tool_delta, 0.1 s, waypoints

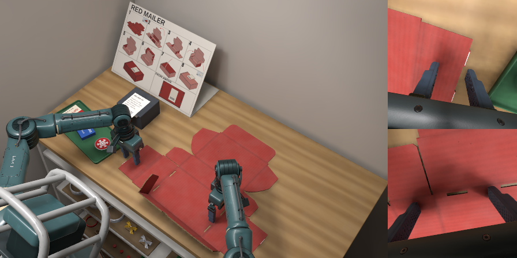R 114 1346 803, 0 100 0, -62 0 -79, 110. L -201 1338 993, 8 99 -6, -77 10 63, 44. Base. Camera 2141, 1 76 64, 100 -1 0

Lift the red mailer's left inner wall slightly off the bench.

R500501508499500500501 L499501508500500500500 B500500500
